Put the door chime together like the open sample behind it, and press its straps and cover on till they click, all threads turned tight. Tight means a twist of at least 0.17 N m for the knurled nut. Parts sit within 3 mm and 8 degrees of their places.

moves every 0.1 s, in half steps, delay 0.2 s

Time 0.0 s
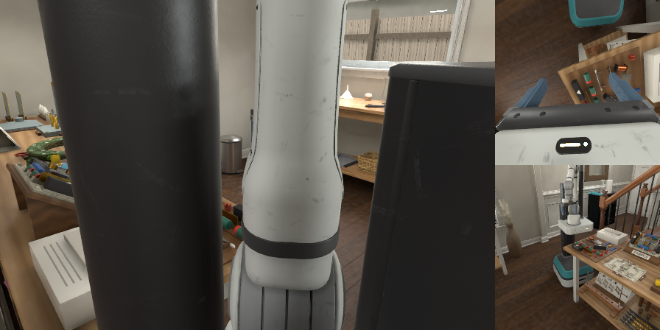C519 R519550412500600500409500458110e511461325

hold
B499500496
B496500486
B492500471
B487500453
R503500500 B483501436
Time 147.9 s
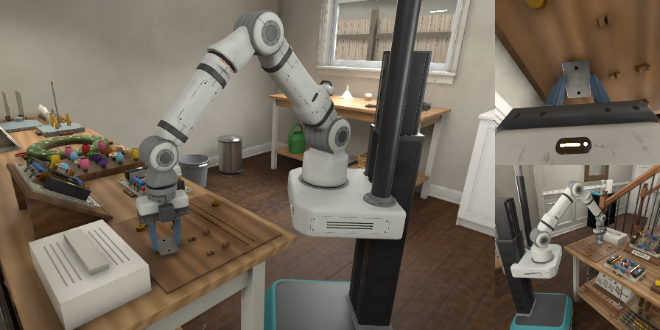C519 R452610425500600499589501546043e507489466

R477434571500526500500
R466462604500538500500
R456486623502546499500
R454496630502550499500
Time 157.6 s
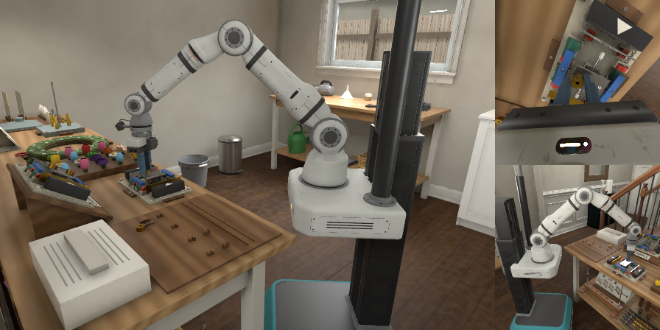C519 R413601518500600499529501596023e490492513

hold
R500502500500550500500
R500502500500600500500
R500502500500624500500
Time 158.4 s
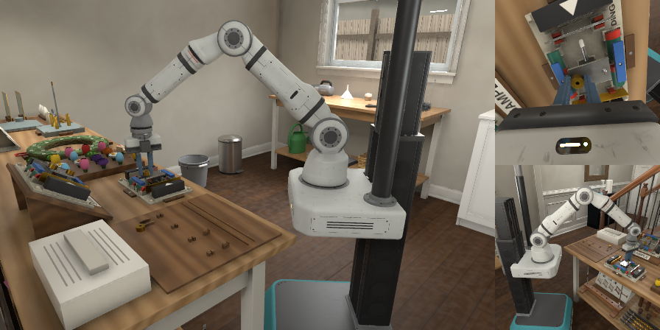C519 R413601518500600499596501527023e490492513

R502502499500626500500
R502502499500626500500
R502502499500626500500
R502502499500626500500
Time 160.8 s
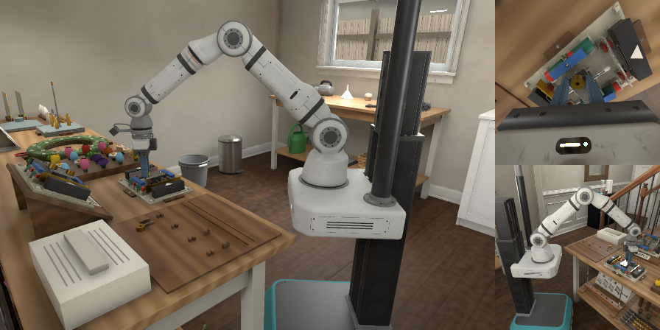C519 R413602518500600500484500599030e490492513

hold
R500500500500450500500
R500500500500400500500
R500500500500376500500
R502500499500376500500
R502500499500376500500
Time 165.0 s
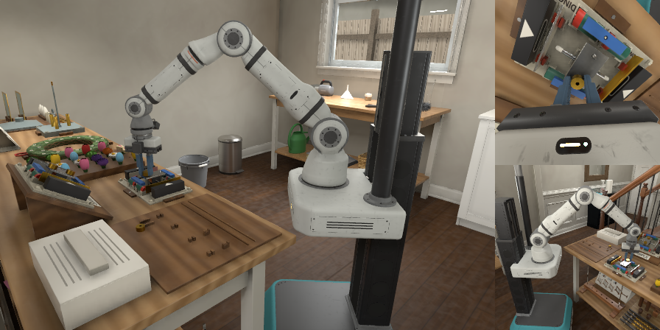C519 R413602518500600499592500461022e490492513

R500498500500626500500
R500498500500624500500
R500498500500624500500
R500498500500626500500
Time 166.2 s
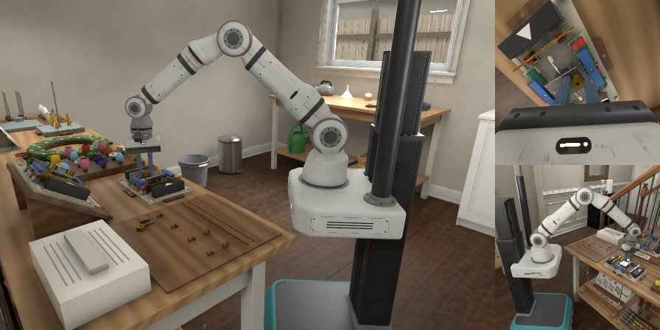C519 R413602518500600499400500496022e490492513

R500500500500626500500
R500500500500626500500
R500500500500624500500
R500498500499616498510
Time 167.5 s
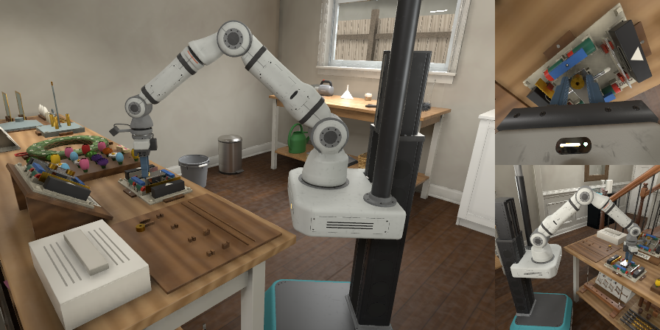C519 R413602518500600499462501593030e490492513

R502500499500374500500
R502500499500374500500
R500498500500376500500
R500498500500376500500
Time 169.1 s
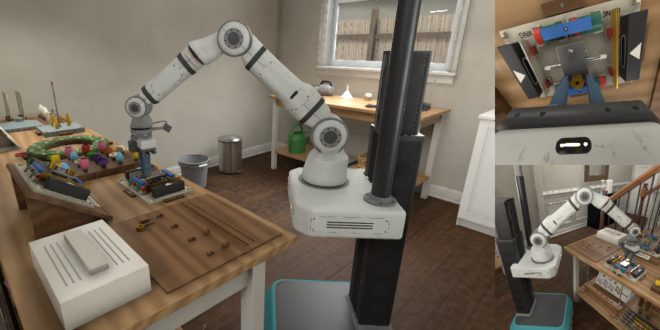C519 R413602518500600499574500433030e490492513

R500498500500376500500
R500500500500374500500
R500500500500374500500
R500500500500376500500
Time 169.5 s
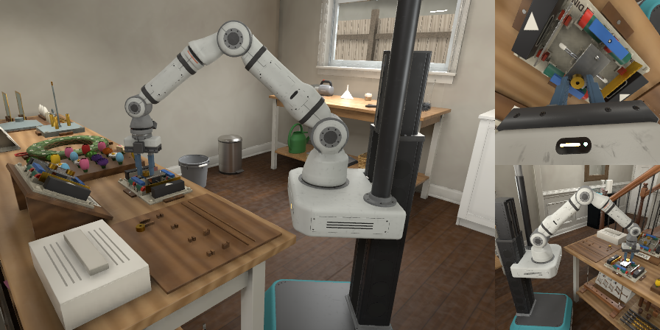C519 R413602518500600499599500515030e490492513

R500498500500376500500
R500500500500384500470
R500500500498424501500
hold
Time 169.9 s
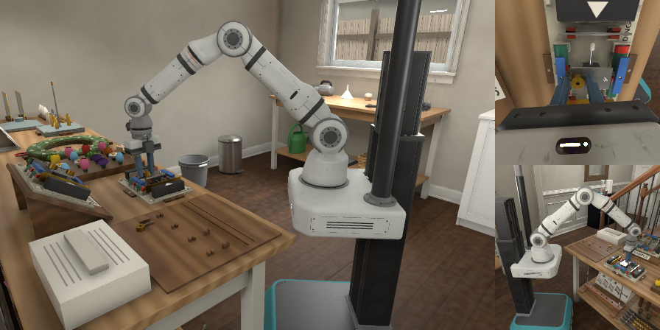C519 R413602518500600500550500587030e490492512

hold
R500498500500500500500
hold
hold
hold
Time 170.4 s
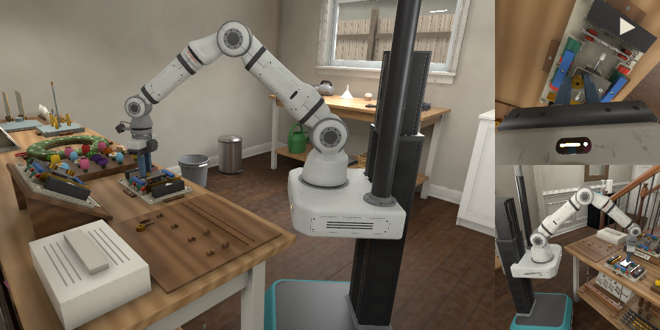C519 R413602518500600499529501596021e490492513

hold
hold
R500496500
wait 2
R500496500500550500500
R500496500500600500500
R502496499500622500500
R502496499500624500500
R502496499500626500500
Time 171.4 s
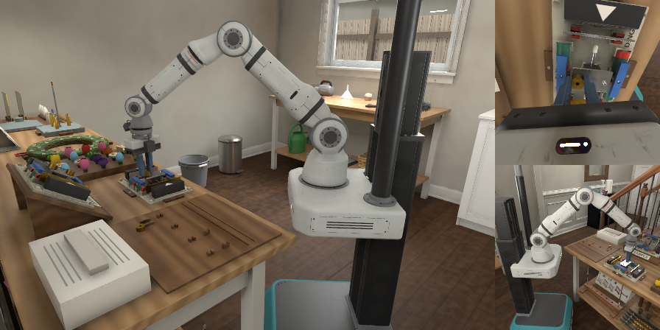C519 R413602518500600499575501566021e490492513

R502496499500626500500
R502496499500624500500
R500496497500624500500
R500496497500624500500
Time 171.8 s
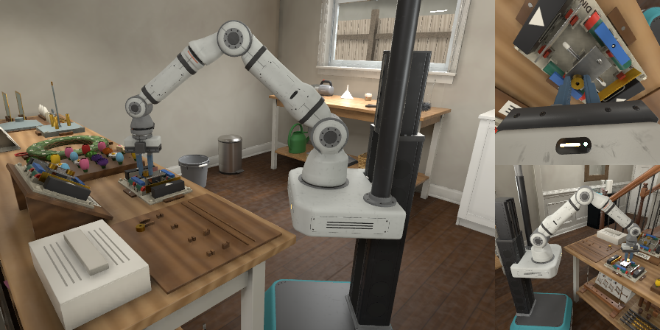C519 R413602518499600499598500482021e490492513

R500496497500626500500
R499496498500626500500
R499496498500624500500
R499496498500624500500
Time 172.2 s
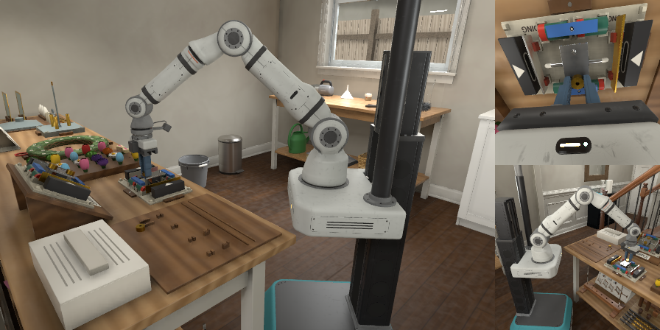C519 R413602518499600500547500412021e490492513

R499498498500626500500
R499498498500626500500
R499498498500624500500
R500498500500624500500
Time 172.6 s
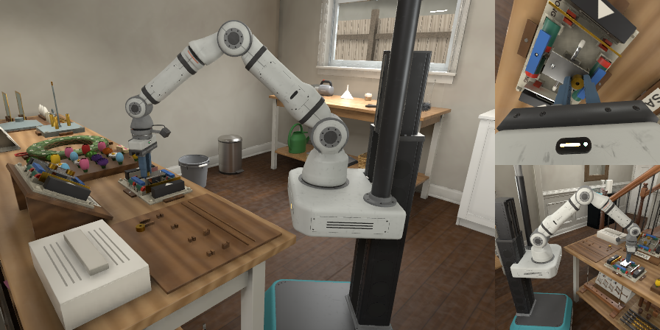C519 R413602518500600500460500408021e490492512

R500498500500626500500
R500498500500626500500
R498498501500624500500
R498498501500624500500
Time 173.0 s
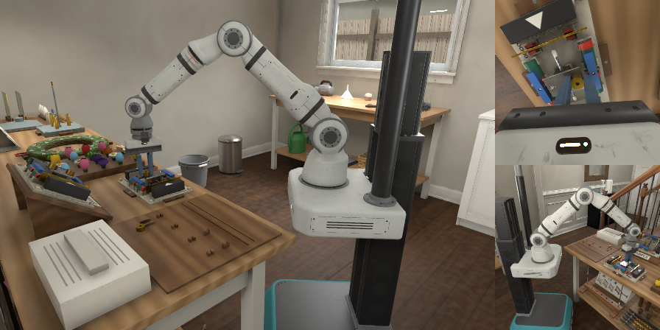C519 R413602518500600500401500484021e490492512

R500498500500626500500
R500498500500626500500
R500498500500626500500
R500498500500624500500
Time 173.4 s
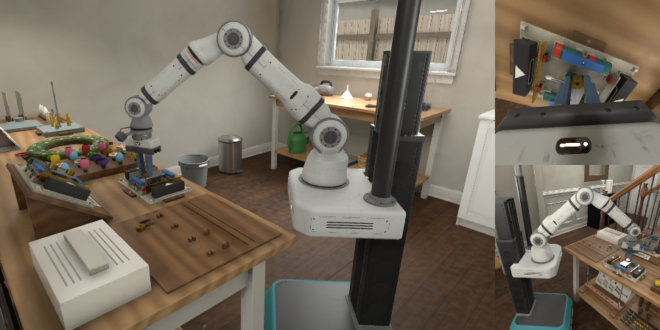C519 R413602518500600500419500559021e490492512

R500496500500616500510
R500496500500576500509
hold
hold
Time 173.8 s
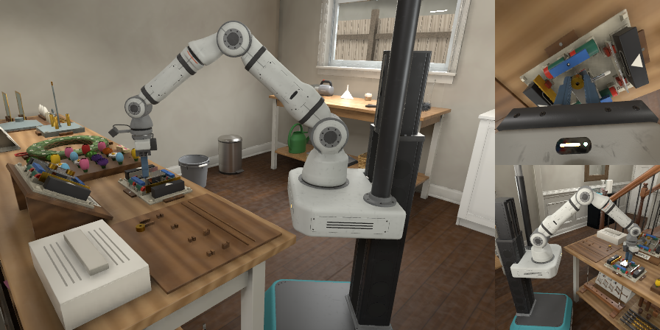C519 R413602518500600499482500598027e490492513

R501502502500500500500
hold
hold
hold
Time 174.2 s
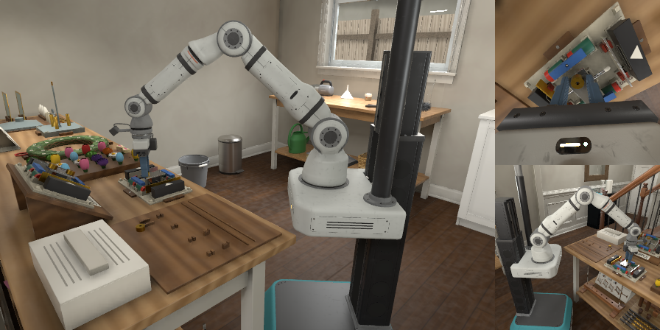C519 R413602518500600499484501599030e490492513

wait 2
R502498499500450500500
R502498499500400500500
R500498500500376500500
R500500500500376500500
R500500500500376500500
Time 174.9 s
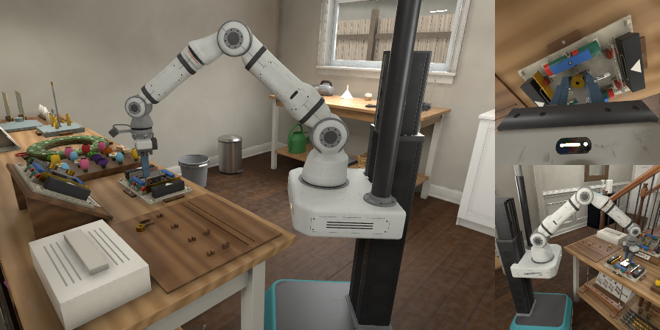C519 R413602518500600500443500582030e490492513

R502500499500376500500
R500500500500374500500
R500500500500374500500
R500498500500376500500
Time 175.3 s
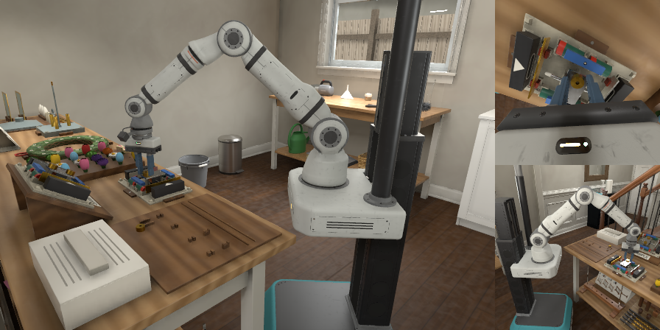C519 R413602518500600500400500495030e490492512

R500498500500376500500
R500498500500374500500
R500500500500374500500
R502500499500376500500
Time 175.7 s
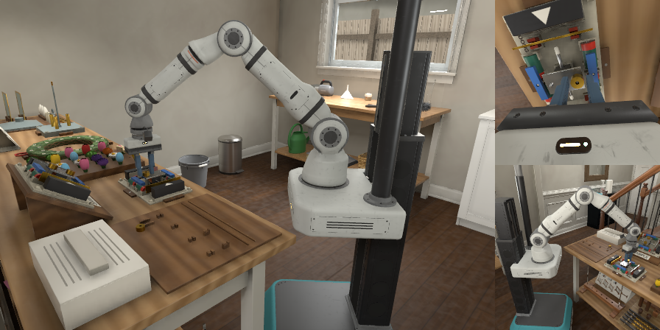C519 R413602518499600500433499426030e490492512

R503500500500376500500
R500498500500374500500
R498498501500374500500
R500500500500376500500
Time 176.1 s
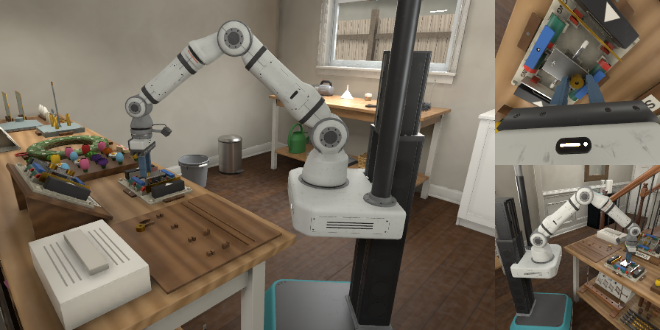C519 R413602518499600499527499404030e491492513

R501500502500376500500
R500500500500376500500
R500498500500376500500
R500498500500374500500
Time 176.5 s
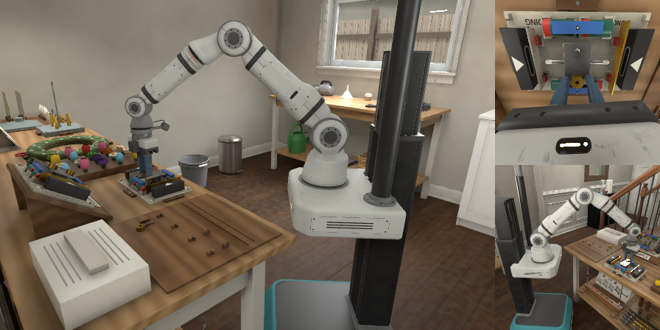C519 R413602518500600499587500451030e490492513

R500498500500374500500
R500500500500376500500
R500500500500376500500
R500500500498376501500
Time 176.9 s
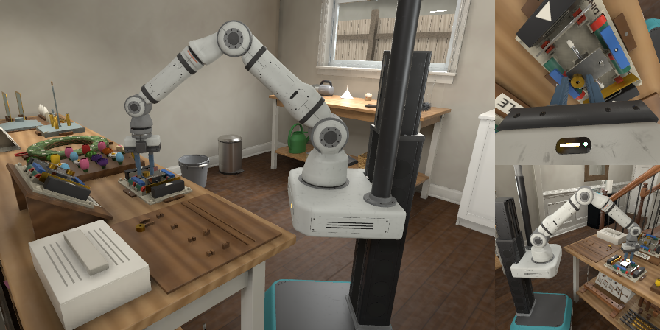C519 R413602518500600499593500537030e490492513

R500500500498384501470
R501500502500424500500
hold
R500498500
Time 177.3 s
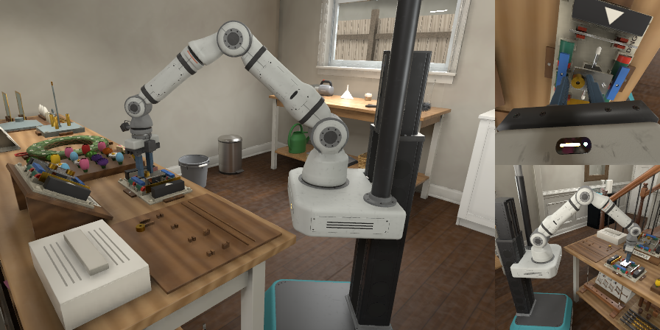C519 R413602518500600499535501594030e490492513

R500498500500500500500
hold
hold
hold
R500498500500550500500
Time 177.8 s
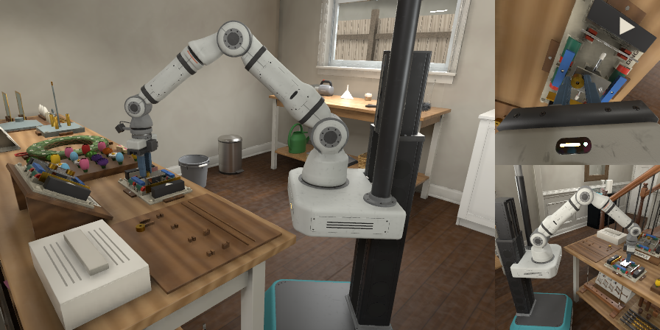C519 R413602518500600499529500596023e490492513

R500498500500600500500
R500498500501622502500
R500498500501624502500
R502498499500624500500
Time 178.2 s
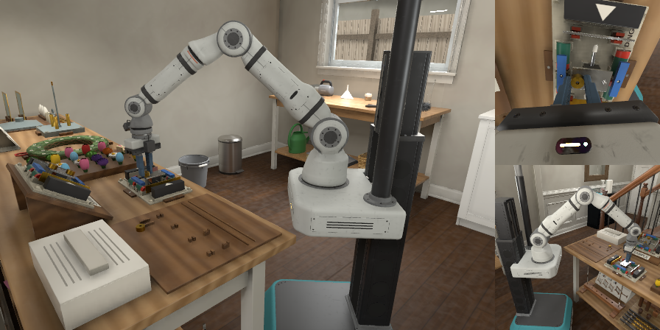C519 R413602518500600499575500566023e490492513

R502498499500626500500
R502498499500626500500
R502498499500624500500
R502498499500624500500
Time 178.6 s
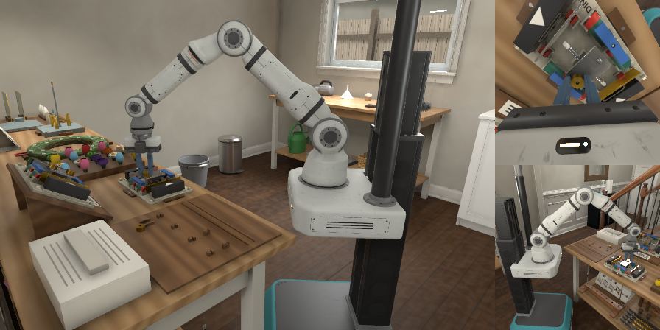C519 R413602518500600500598500482023e490492513

R499498498500626500500
R499498498500626500500
R499498498500624500500
R499498498498624501500
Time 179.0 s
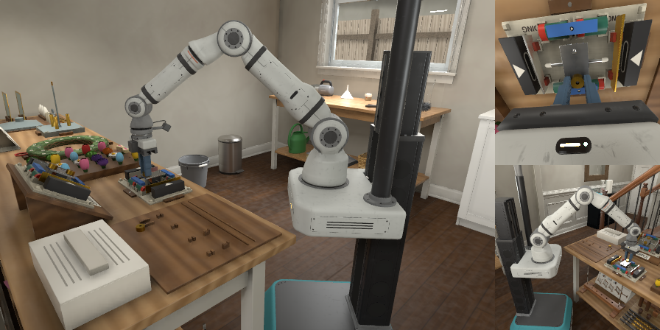C519 R413602518500600500537500407023e490492512

R499500498498626501500
R500500500500626500500
R500500500500624500500
R500500500500624500500
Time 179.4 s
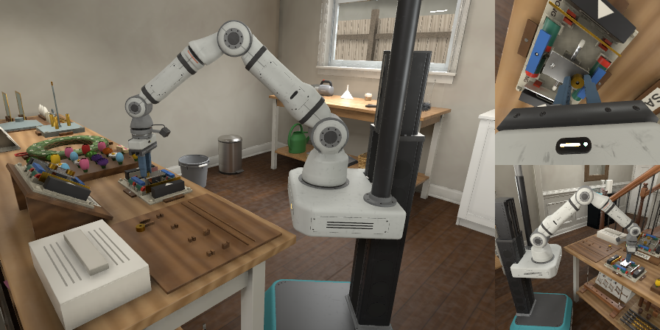C519 R413602518500600500461500408023e490492513

R500500500500626500500
R500500500500626500500
R500500500500626500500
R500500500500624500500
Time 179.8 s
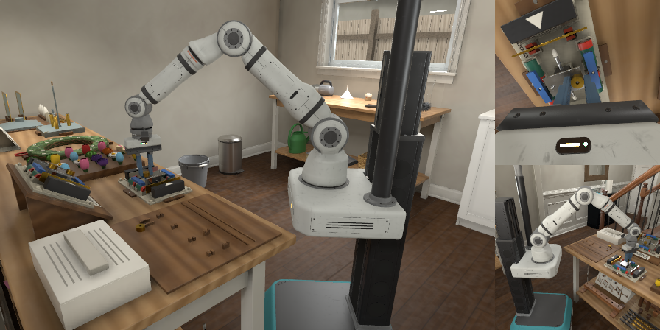C519 R413602518500600499404500474023e490492513

R500500500500624500500
R500500500500626500500
R500500500500626500500
R500500500500624500500
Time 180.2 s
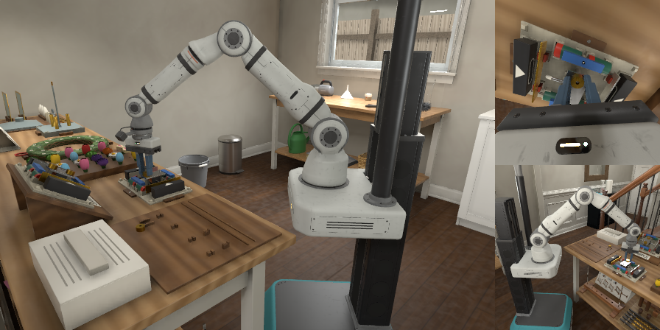C519 R413602518500600499419500559023e490492513

R500498500500616500510
R500498500500576500508
hold
R500500500
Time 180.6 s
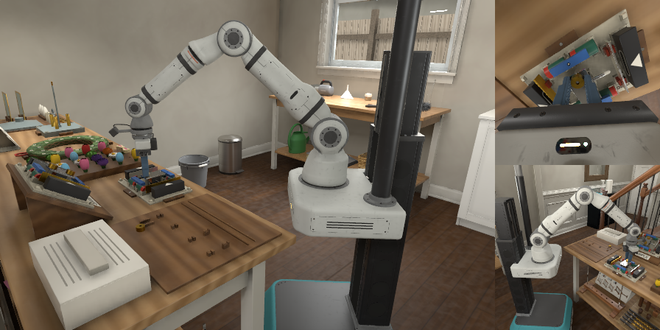C519 R413602518499600499484500599031e490492513

R500500500500500500500
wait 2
R500500500500452500500
R500500500500406500500
R500500500500384500500
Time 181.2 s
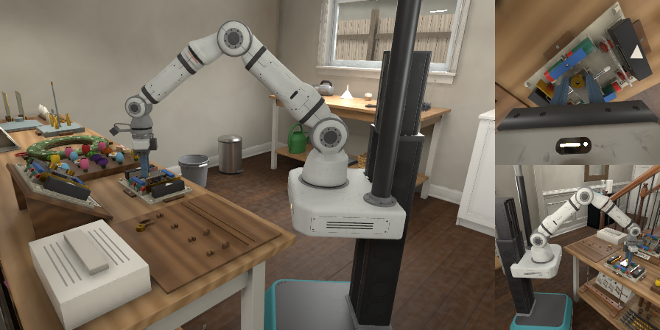C519 R413602518499600499482500598031e490492513

R500498500500382500500
R502498499500382500500
R502500499500382500500
R500500500500382500500
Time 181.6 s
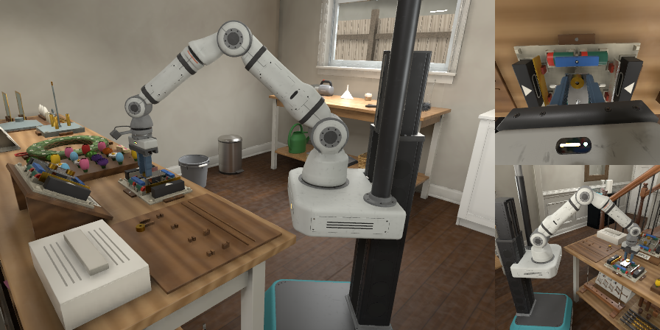C519 R413602518500600499415500553031e490492513

R501500502500382500500
R501498502500382500500
R500498500500380500500
R500500500500380500500
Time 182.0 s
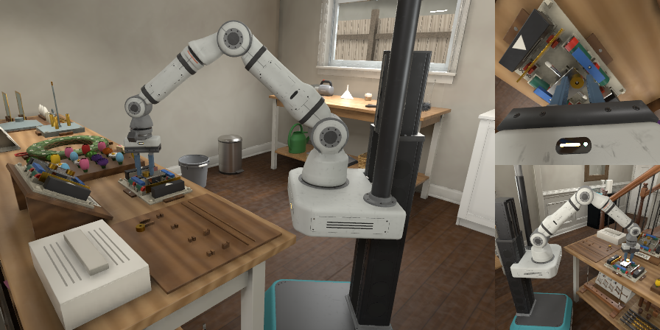C519 R413602518500600499404499472031e490492513

R502500499500382500500
R502498499500382500500
R500498500500382500500
R500500500500382500500
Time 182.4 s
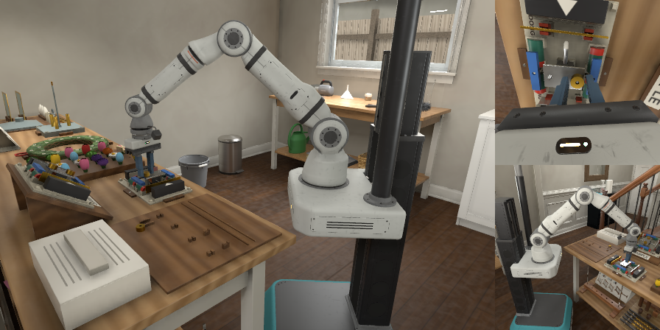C519 R413602518500600499458499409031e490492513

R500500500500382500500
R500498500500382500500
R500498500500390500469
R501500502500428500500
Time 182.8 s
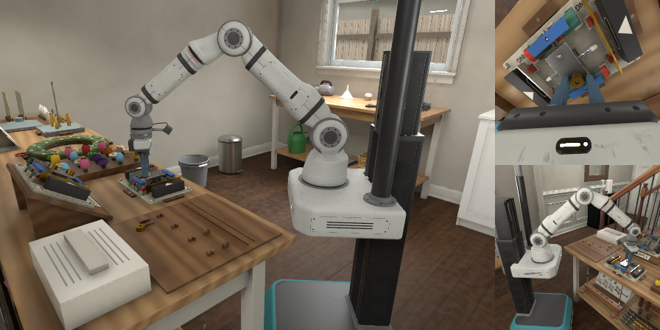C519 R413602518500600499550499413031e490492513

hold
hold
hold
hold
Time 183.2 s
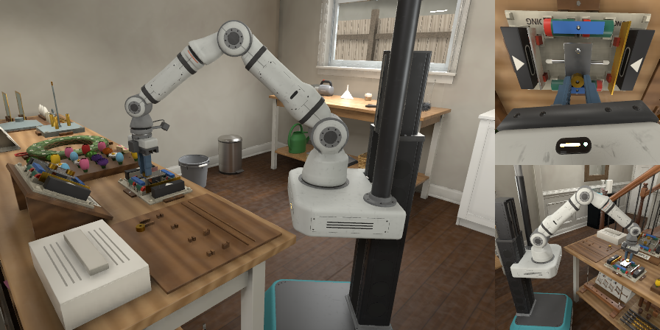C519 R413602518500600499575500433021e490492513

R500500500500546500500
R500500500500594500500
R500500500500616500500
R500500500500616500500
R502500499500616500500
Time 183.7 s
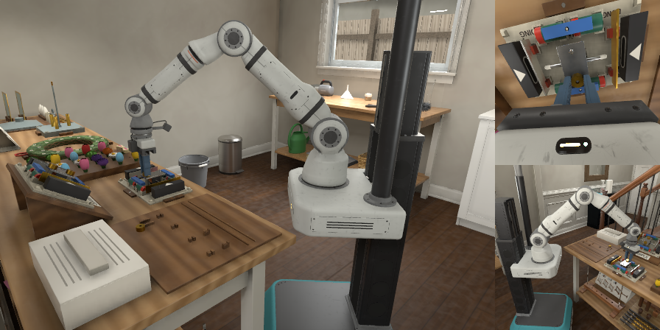C519 R413602518500600499540499409021e490492513

R502500499500618500500
R502500499500618500500
R502500499500618500500
R502500499500618500500
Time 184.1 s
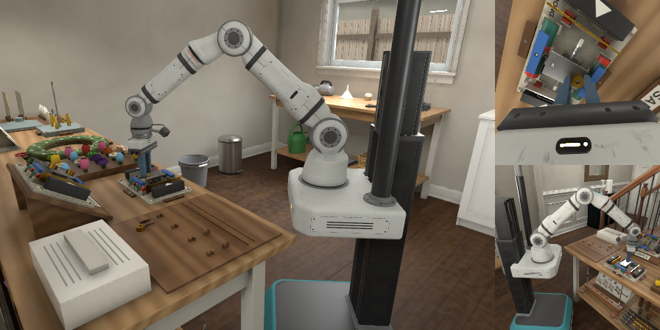C519 R413602518499600499459499409021e491492513

R502500499500618500500
R502500499499618498500
R499500498499618498500
R499500498500618500500
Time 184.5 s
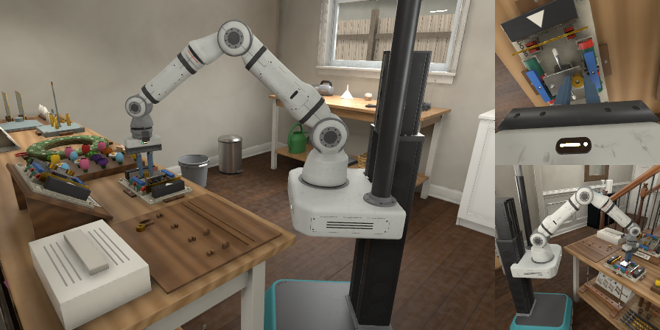C519 R413602518499600500402499481021e490492513

R499500498500610500500
R500500500500572500500
R500500500500532500500
R500500500
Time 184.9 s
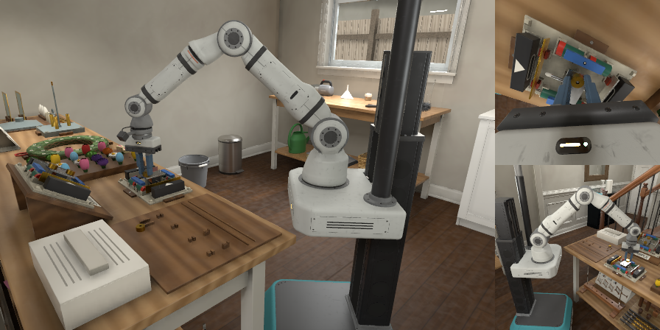C519 R413602518500600499412500548023e490492513

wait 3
R500502500
hold
hold
R500502500500530500500
R500502500500554500500
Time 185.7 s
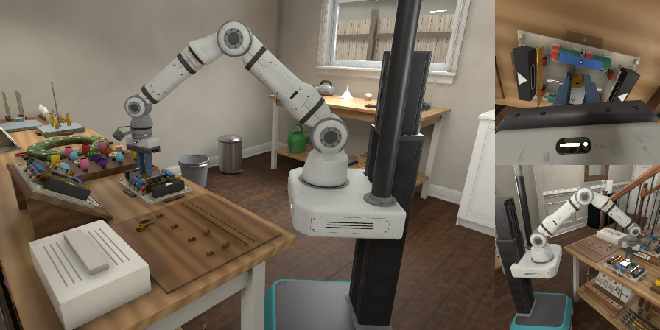C519 R413602518500600499414500551023e490492513

R500502500500544500500
hold
hold
hold
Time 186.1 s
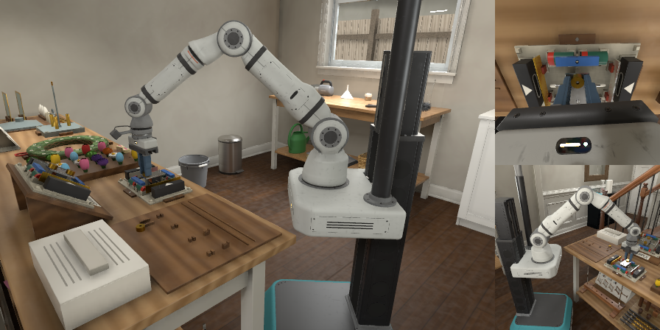C519 R413602518500600499431500572022e490492513

R500502500500528500500
R500502500500552500500
R500502500500542500500
hold
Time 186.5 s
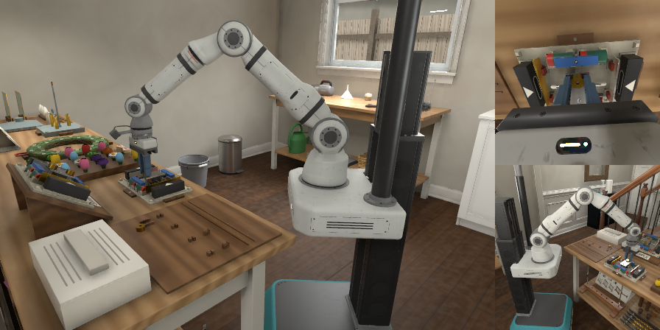C519 R413602518500600499440500580022e490492513

hold
hold
R501502502500504500510
R501502502500502500506
hold
